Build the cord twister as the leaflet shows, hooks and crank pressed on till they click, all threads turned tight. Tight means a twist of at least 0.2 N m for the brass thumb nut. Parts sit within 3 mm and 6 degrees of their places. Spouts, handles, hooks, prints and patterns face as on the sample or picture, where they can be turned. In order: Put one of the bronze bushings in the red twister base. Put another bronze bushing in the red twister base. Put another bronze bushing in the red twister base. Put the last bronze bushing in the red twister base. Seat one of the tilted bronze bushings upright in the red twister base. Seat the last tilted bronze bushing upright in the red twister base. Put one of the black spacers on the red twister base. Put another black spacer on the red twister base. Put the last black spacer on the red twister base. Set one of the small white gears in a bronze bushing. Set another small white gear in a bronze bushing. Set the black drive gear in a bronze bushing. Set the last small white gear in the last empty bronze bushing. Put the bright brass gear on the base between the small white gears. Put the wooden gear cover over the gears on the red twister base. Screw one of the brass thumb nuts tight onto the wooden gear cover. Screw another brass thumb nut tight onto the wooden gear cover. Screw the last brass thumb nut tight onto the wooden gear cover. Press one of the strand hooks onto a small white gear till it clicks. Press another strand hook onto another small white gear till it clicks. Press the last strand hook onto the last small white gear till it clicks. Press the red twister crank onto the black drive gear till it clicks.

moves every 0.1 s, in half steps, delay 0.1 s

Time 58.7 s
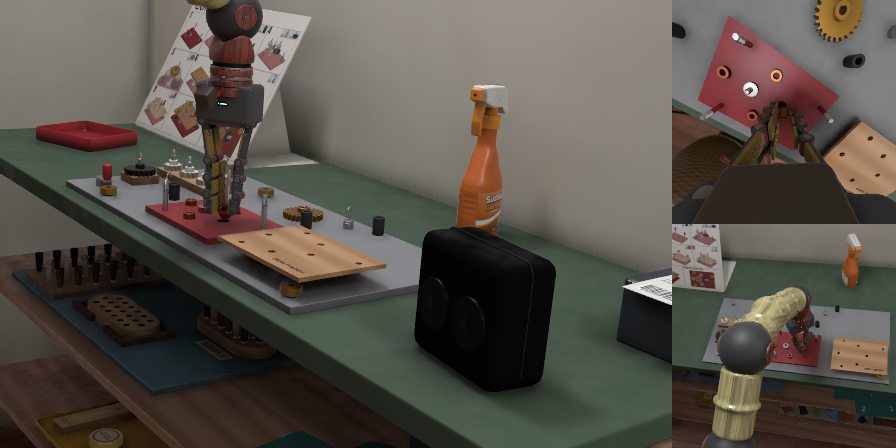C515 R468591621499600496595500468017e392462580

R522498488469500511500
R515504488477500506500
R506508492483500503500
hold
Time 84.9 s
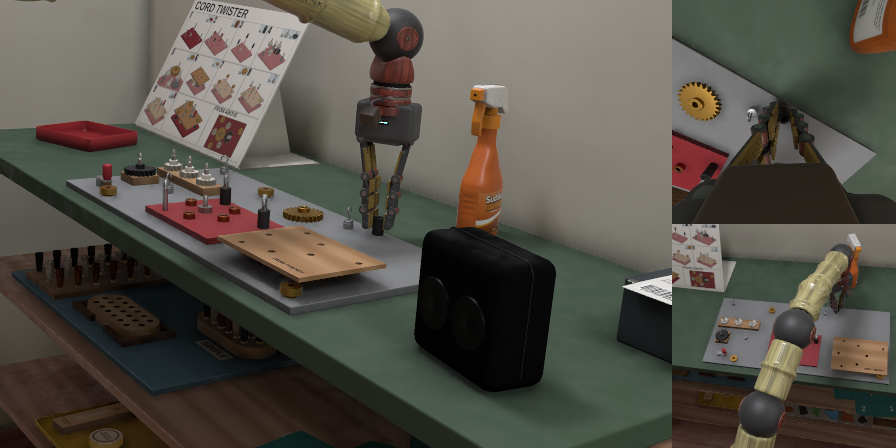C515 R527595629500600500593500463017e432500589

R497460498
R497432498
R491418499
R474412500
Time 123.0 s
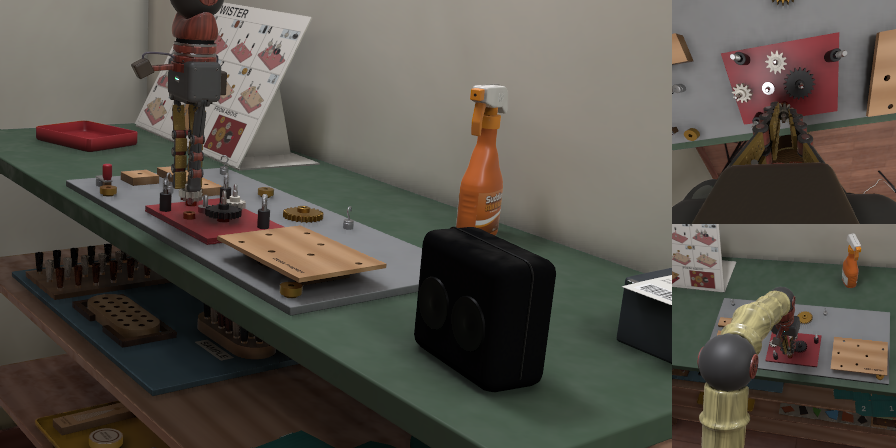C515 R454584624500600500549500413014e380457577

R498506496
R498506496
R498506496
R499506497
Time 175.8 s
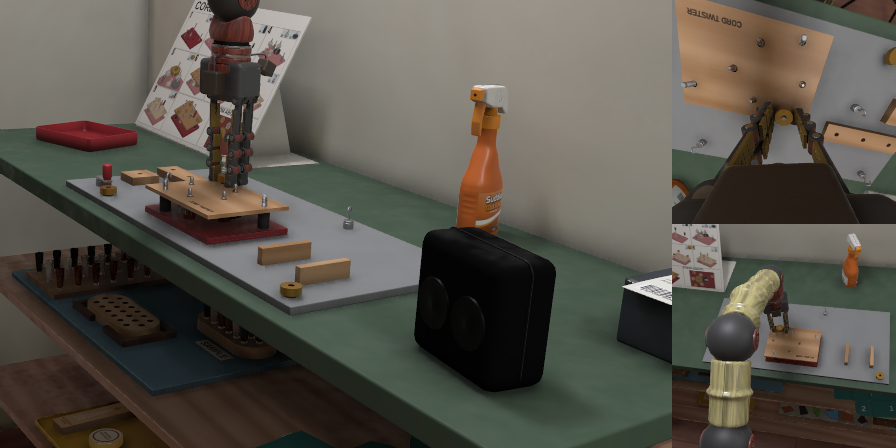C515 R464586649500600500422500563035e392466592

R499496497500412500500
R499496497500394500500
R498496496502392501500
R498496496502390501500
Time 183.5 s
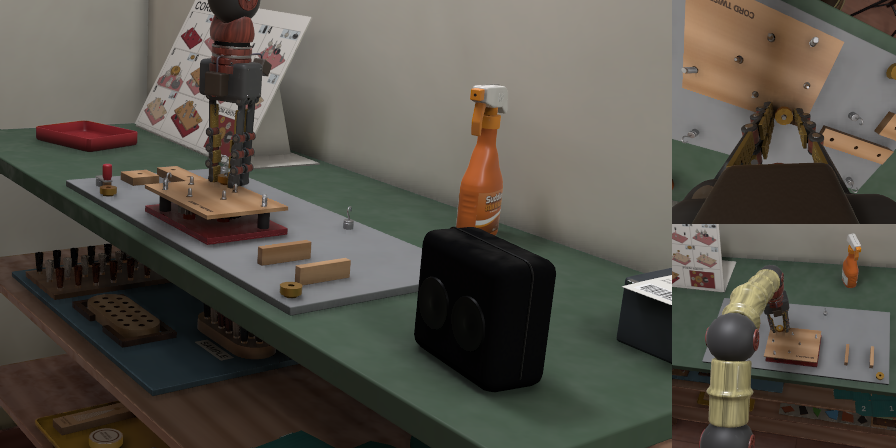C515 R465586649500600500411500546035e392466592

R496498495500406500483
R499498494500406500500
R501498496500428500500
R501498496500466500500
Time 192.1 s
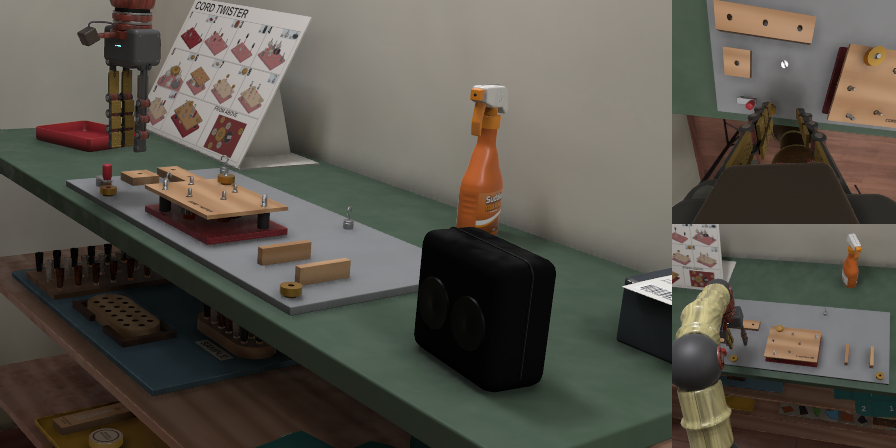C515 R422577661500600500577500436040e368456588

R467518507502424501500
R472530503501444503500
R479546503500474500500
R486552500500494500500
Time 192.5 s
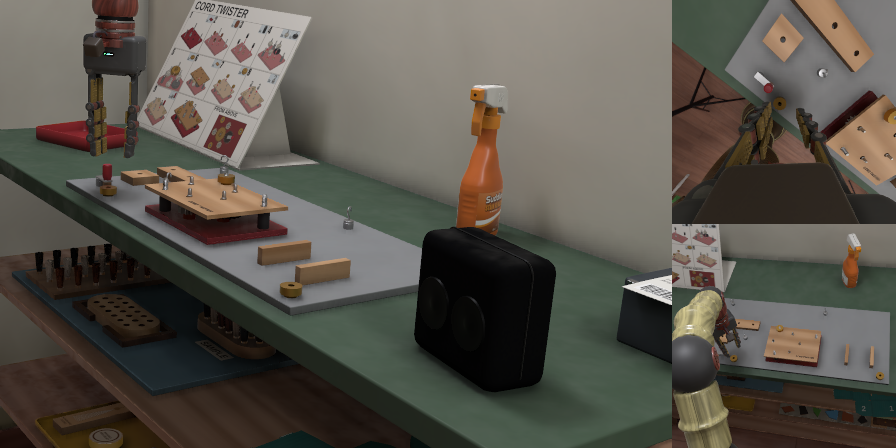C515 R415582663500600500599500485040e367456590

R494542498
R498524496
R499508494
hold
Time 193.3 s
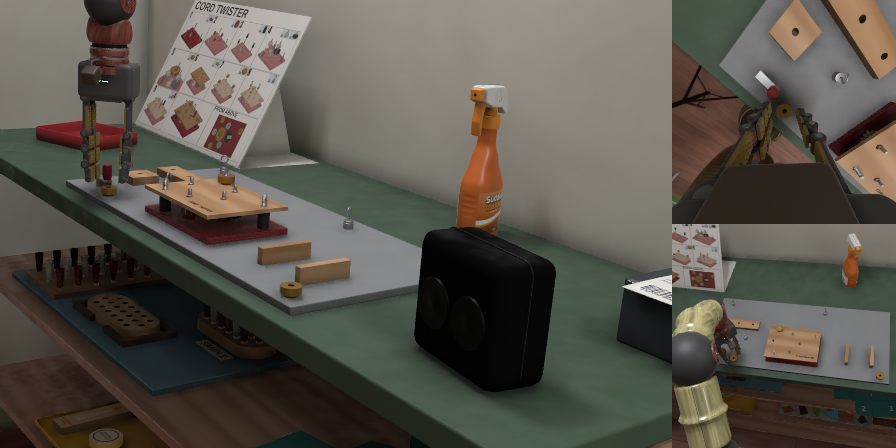C515 R414592664500600500599500488040e369459593

R501522496501502498500
R499516497501502498478
R498508496
R499502497
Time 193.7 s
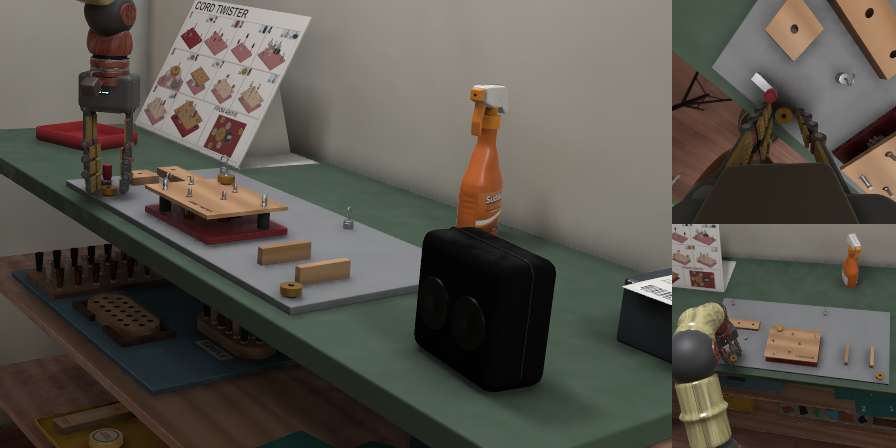C515 R414597664500600500599500486040e370461595

R499498497
hold
hold
hold
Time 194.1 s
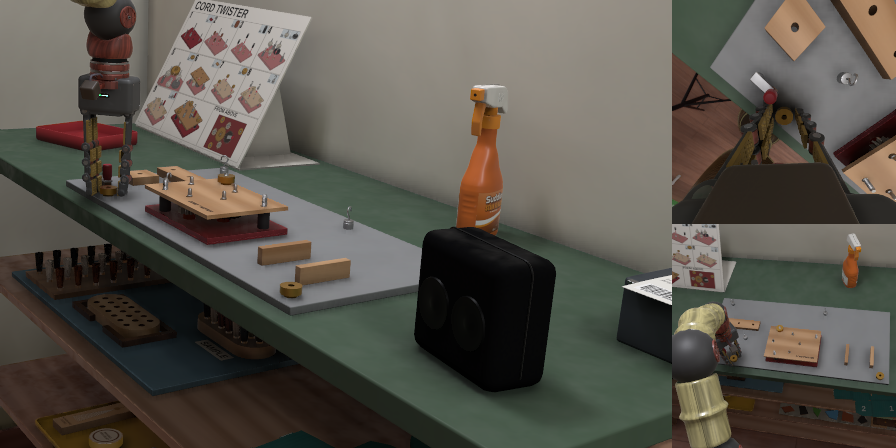C515 R414597664500600500599500486033e370461596

hold
hold
R499478497
R499458497
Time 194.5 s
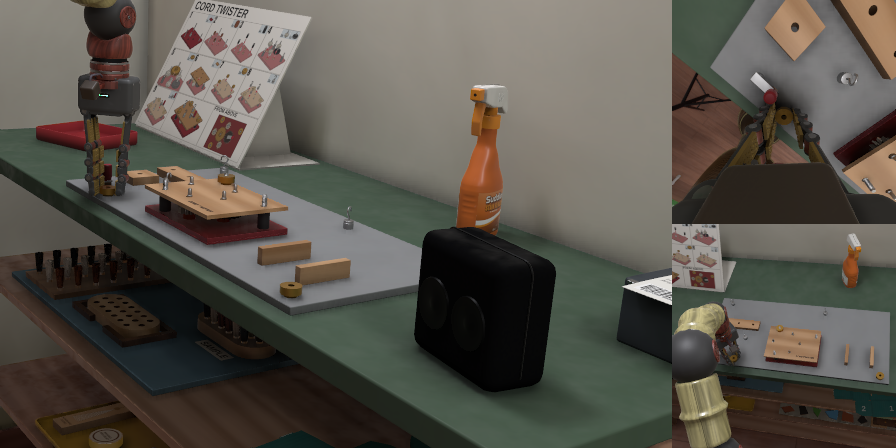C515 R414597664500600500599500486027e370461596

R501432496
R504418491500498500500
R514418483500486500500
R524434471499468502500
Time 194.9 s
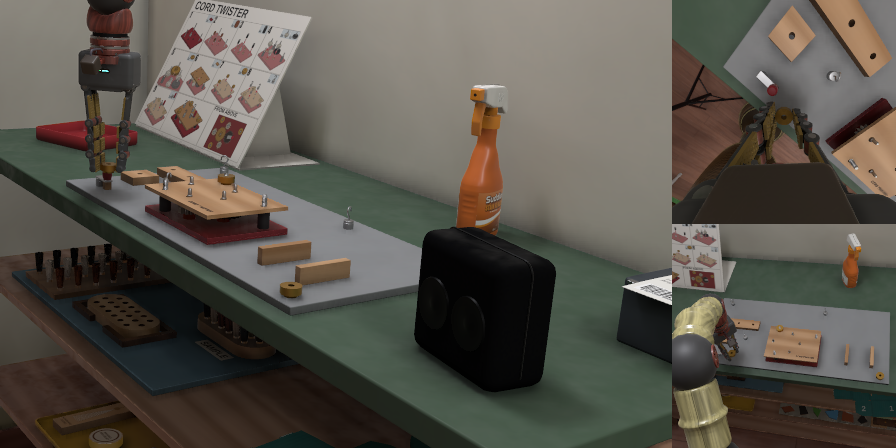C515 R414585663500600501599500487026e367457590

R534454463499440502500
R541472455499416502500
R544486452500406500500
R542492451501404498500
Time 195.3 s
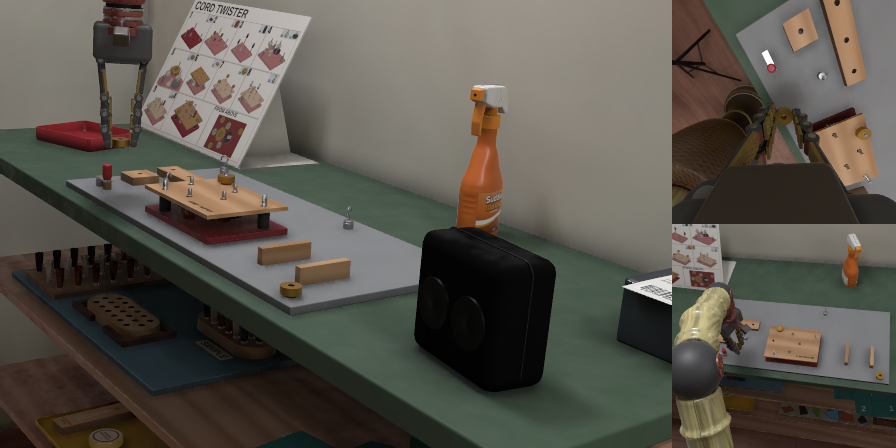C515 R421575656499600501596501529026e366453583

R542496451499402497500
R543496449498402499500
R543496449500404500500
R545498450500404500500
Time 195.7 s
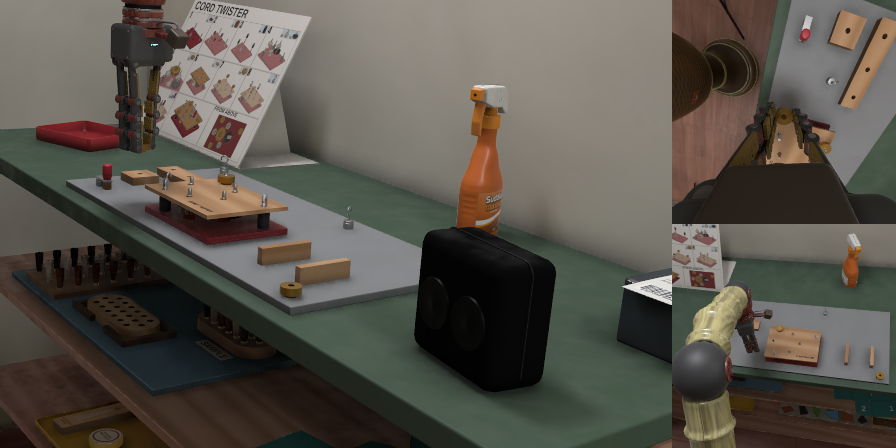C515 R431574645499600500552500585026e369453580

R545498450500402500500
R540502454500408500500
R527514467500440500500
R512524482498472499500
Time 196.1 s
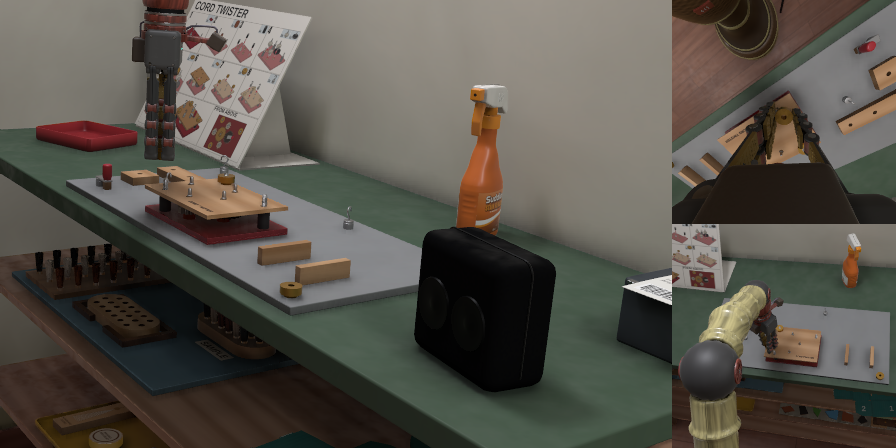C515 R441575635499600500484500599026e372453577

R503516492
R499502497501498498500
R498496496
hold
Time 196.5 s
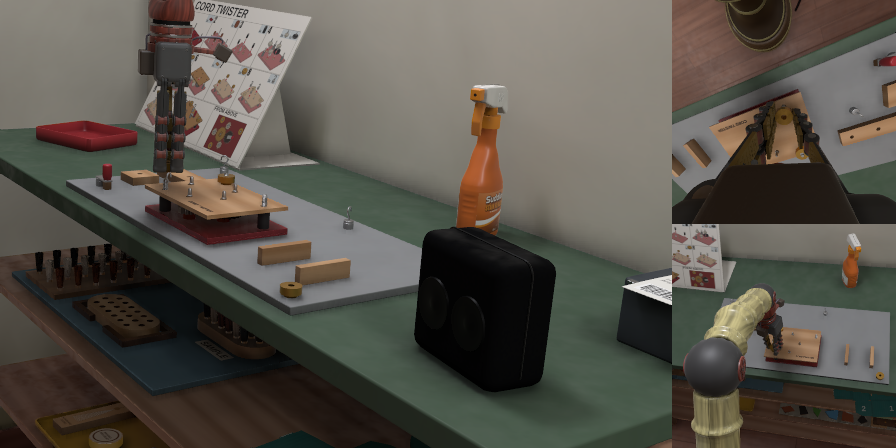C515 R443579634500600499472500596026e373454578

hold
hold
R498500499
R497504498
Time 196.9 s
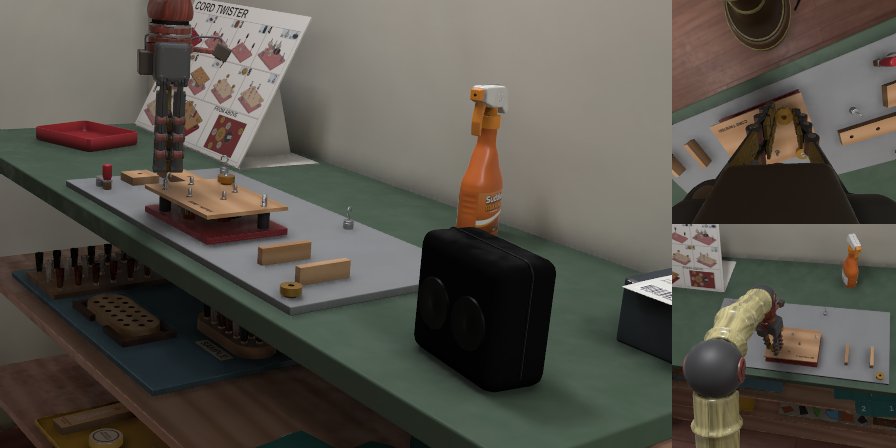C515 R443578633500600500472500596026e373454577

R498506496
R498506496
R498506496
R498508496
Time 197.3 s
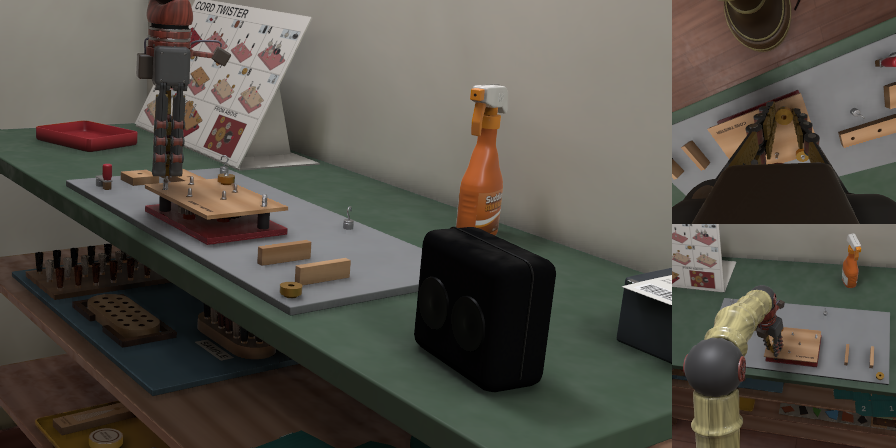C515 R442580633500600500472500596026e374455578

R499508497
R499508497
R499506497
R498506496
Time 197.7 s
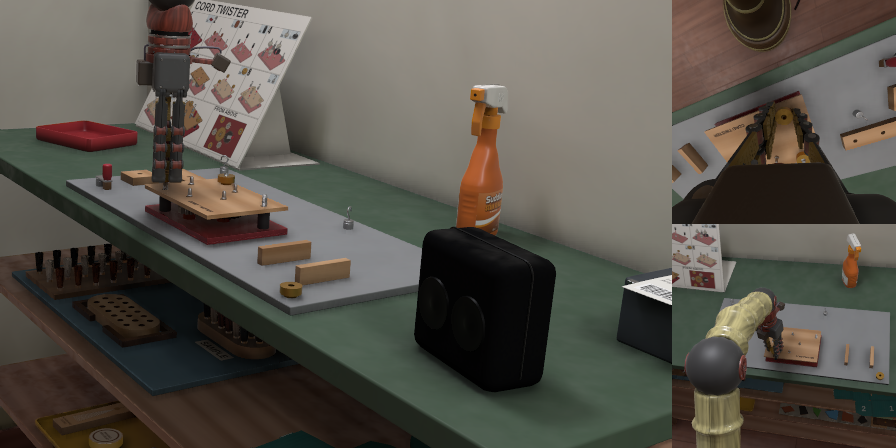C515 R442583633500600500472500596026e375455579

R498508496
R499508497
R499504497
R499496497
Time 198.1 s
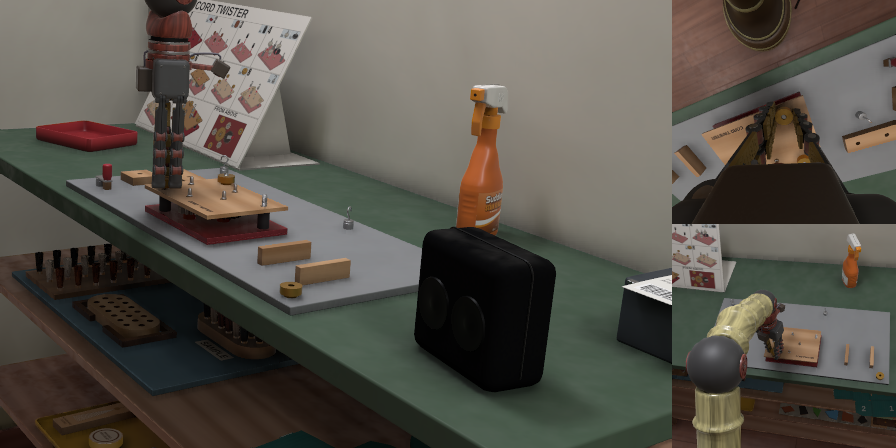C515 R442585633500600500472500596027e376456579

hold
hold
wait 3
R498496499500508500500
R498498499500546500500
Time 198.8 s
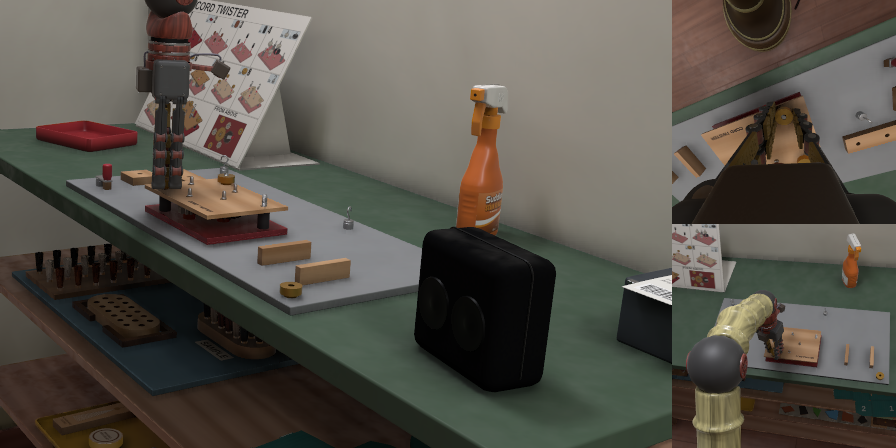C515 R442585633500600500472500596026e376456579

R498498499500586500500
R498498499500604500500
R498498499499606497500
R499498497498606499500
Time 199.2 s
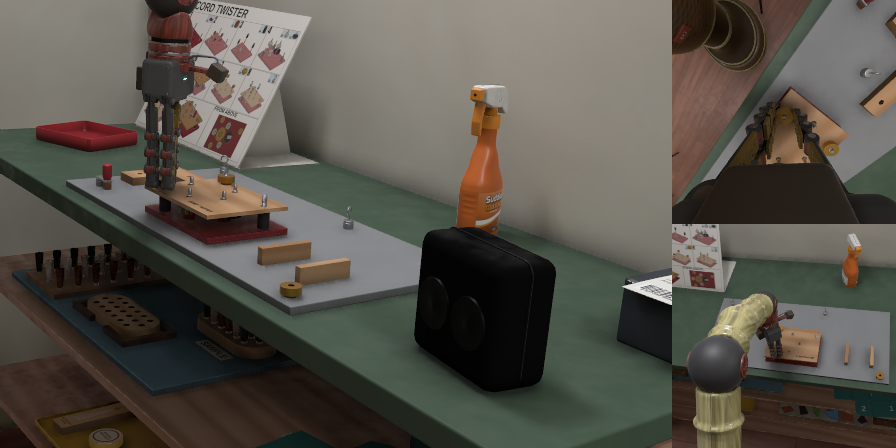C515 R442585633499600500534500594026e376456579

R499498497500608500500
R499498497500608500500
R499498497500608500500
R499498497500608500500
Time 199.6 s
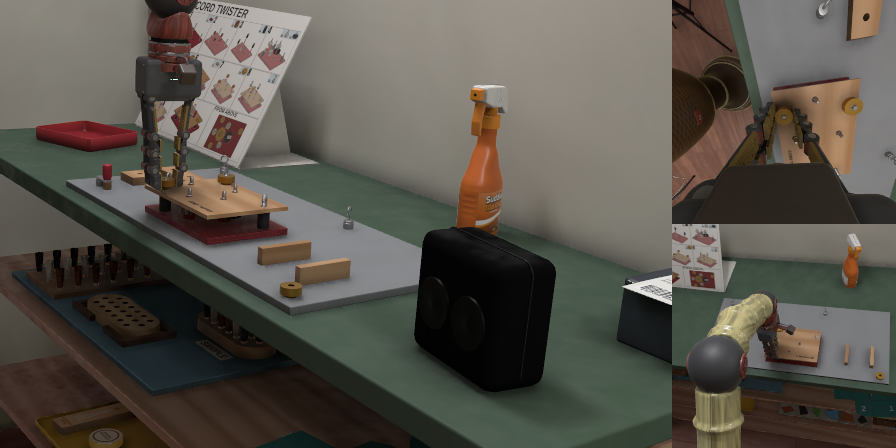C515 R443585634500600500591500540026e376456579

R499498497498608499500
R499498497498608499500
R498498496500606500500
R498498496501606498500
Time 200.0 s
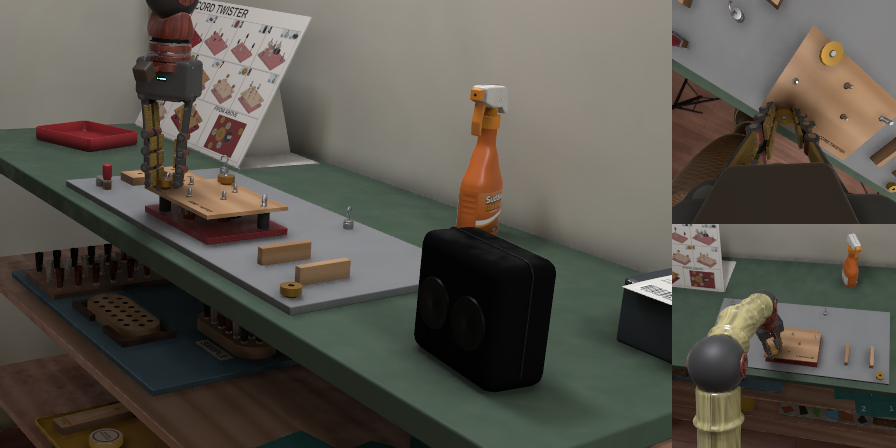C515 R443585634500600500592500462026e376456580

R498498496499608497500
R498498496499608497500
R498498496498608499500
R498498496498608499500
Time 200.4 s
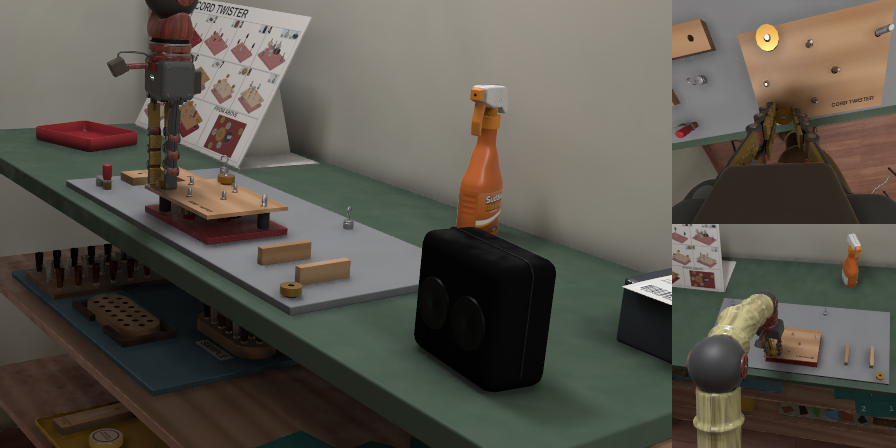C515 R443585633500600501536501407026e376456579

R497498498498608499500
R497498498498608499500
R497498498498608499500
R497498498498606499500
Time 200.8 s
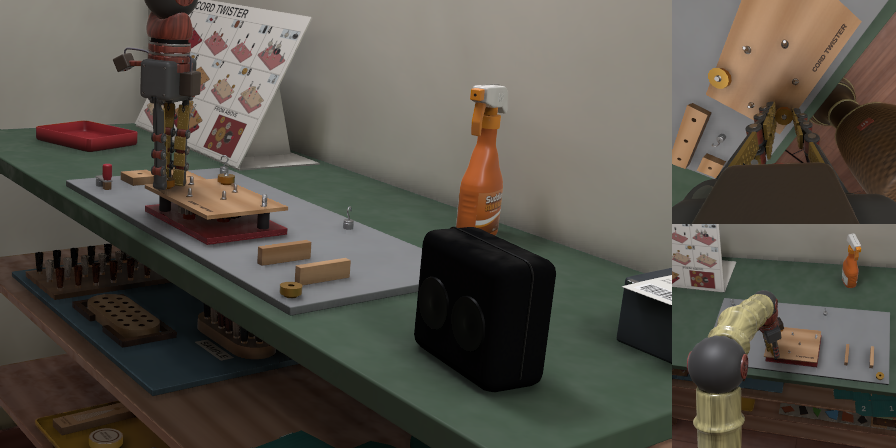C515 R443585633500600501457501410026e376456579

R497498498498606499500
R497498498500608500500
R497498498500608500500
R497498498500608500500
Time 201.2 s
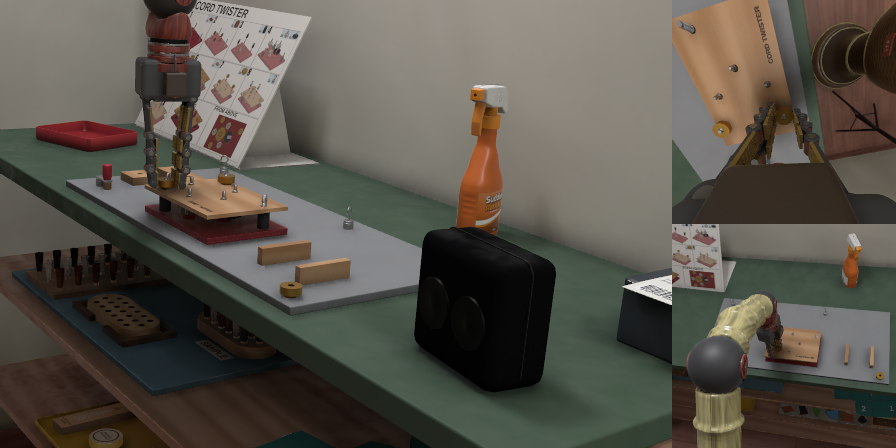C515 R443585633500600500405500469026e375456579

R497498498500608500500
R498498499500608500500
R498498499500600500500
R498498499500562500500
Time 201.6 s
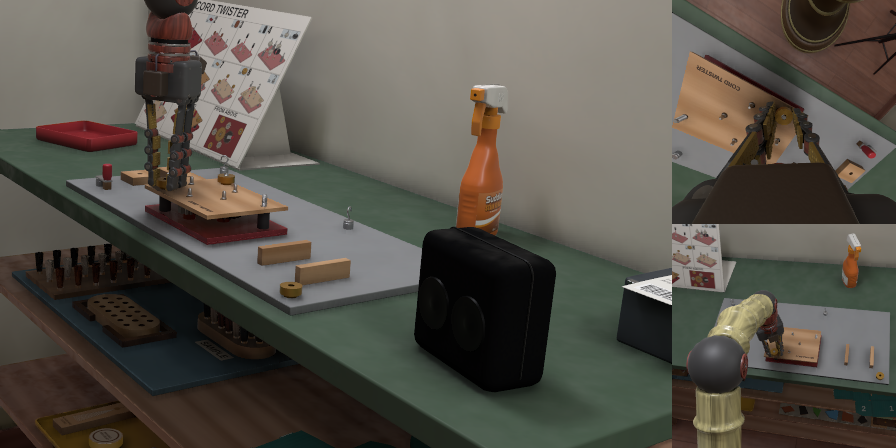C515 R442585633500600500411500547026e376456579

R498498499500522500500
hold
hold
R499496497500500500500
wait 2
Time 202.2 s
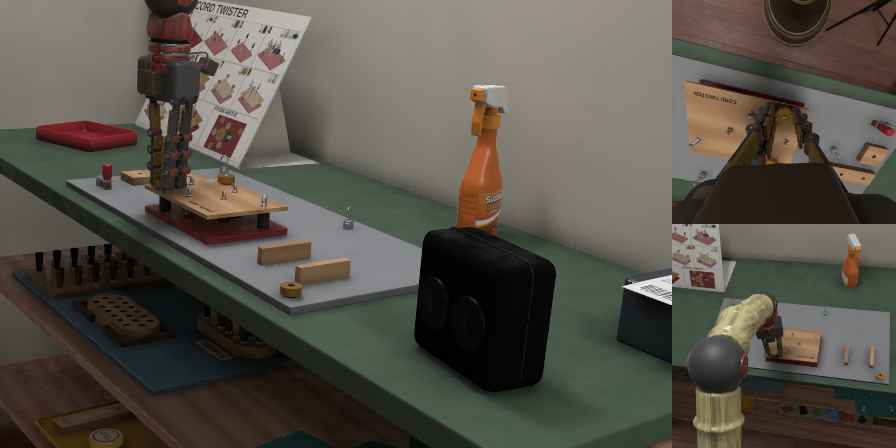C515 R442585633500600500422500562026e376456579

hold
R499496497500500500510
R499496497500500500508
hold
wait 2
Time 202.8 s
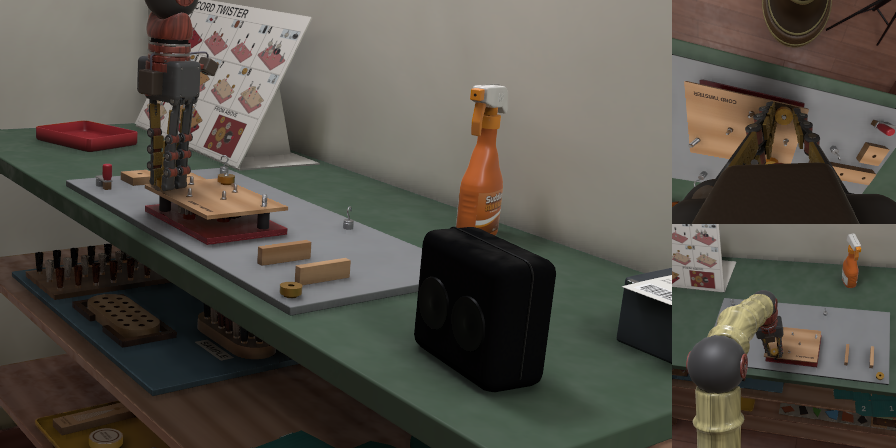C515 R443585633500600500422500562029e376456579

hold
R498498496500496500500
R498498496500462500500
R499498497500418500500
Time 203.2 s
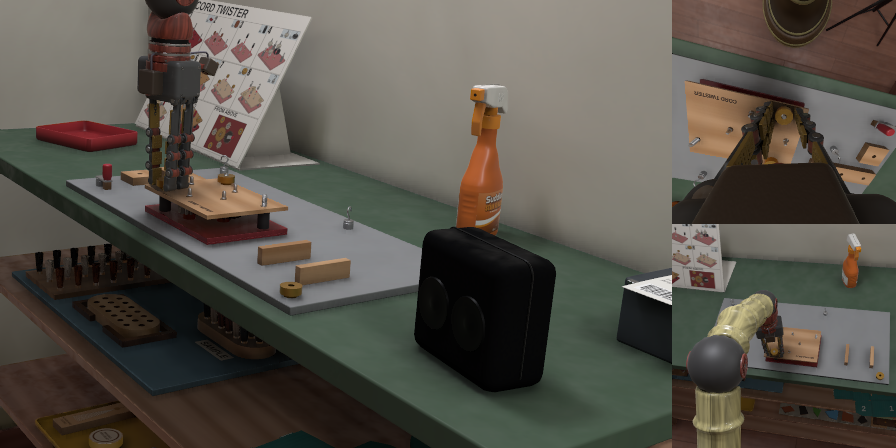C515 R442585633500600500421500562035e376456579

R499498497500396500500
R499498497500392500500
R499496497502390501500
R499496497502390501500
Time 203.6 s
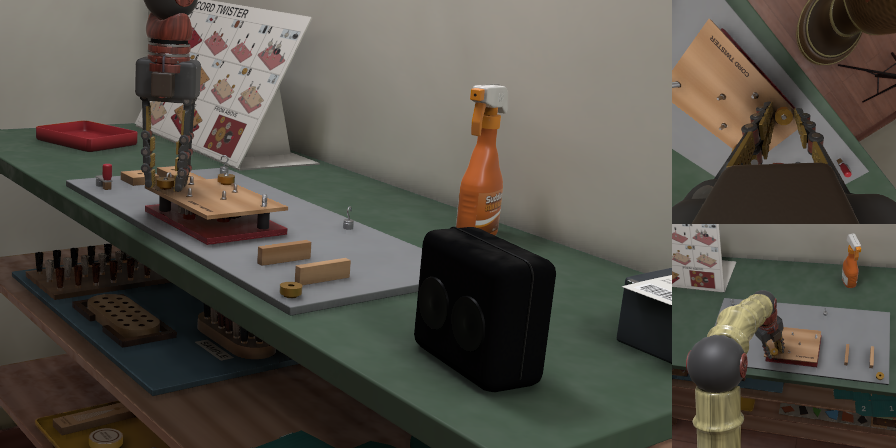C515 R443586633500600499400500497035e376456579

R498496496502392501500
R498496496500392500500
R499496497500390500500
R499498497499390502500
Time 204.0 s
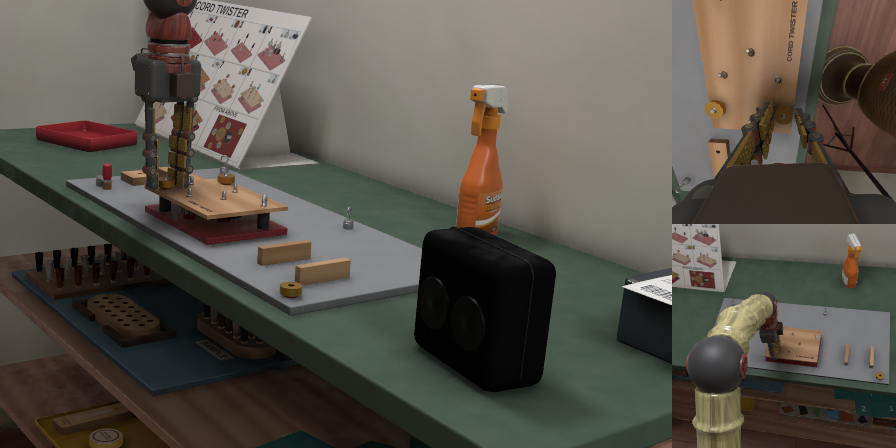C515 R443585633500600500434500425035e375456579

R499498497499390502500
R499498497502390501500
R499496497502392501500
R498496496500392500500
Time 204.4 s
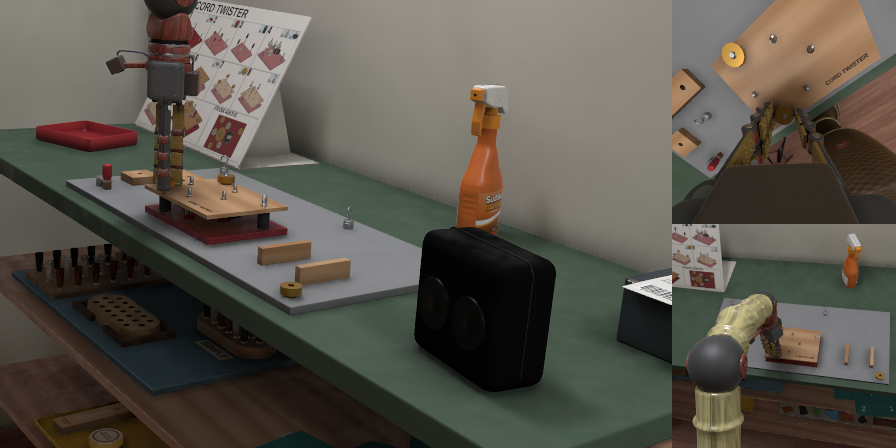C515 R443586633500600500511500401035e376456579

R498496499500390500500
R498496499502390501500
R499498497502390501500
R499498497500392500500
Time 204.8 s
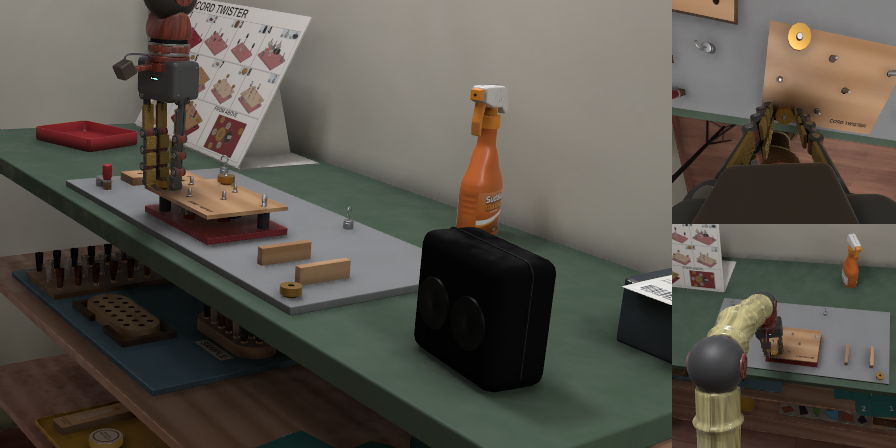C515 R442585634500600500580500441035e376456579

R498496496500392500500
R498496496500390500500
R499496497500390500500
R499496497500390500500
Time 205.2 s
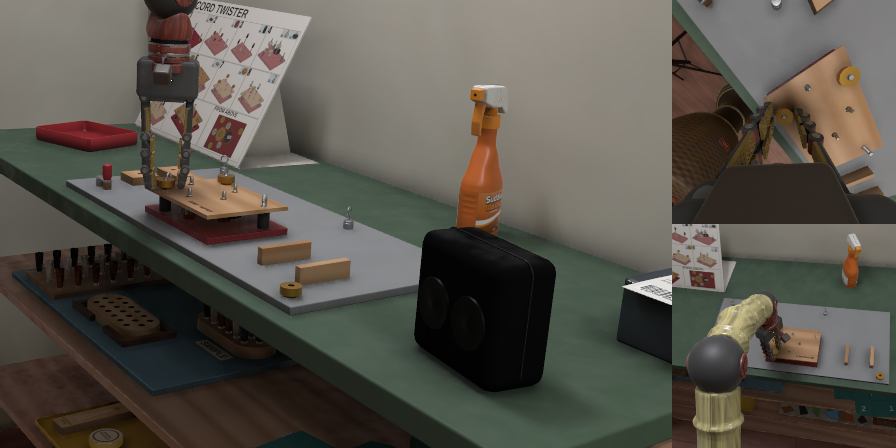C515 R442585633500600500598500518035e376456579

R499496497502392501500
R498498496501392503500
R498498496500390500500
R498496499500390500483
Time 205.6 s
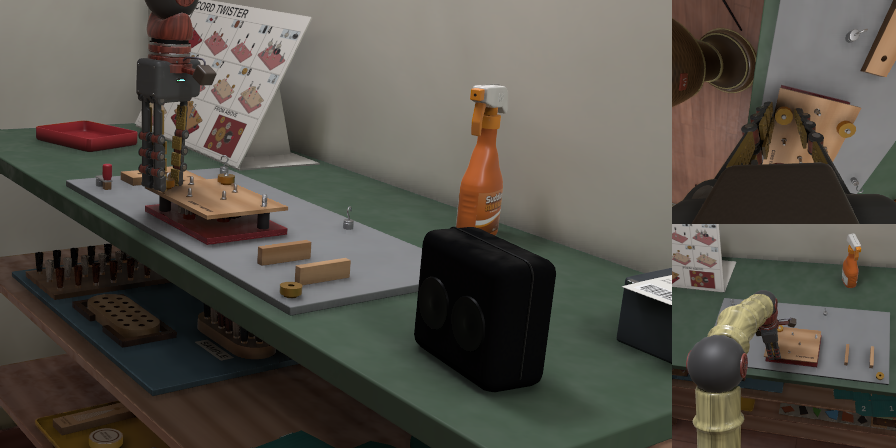C515 R442585633499600500554500584035e376456579

R497496498500390500500
R498496496502394501500
R501496496502428501500
R501496496500472500500
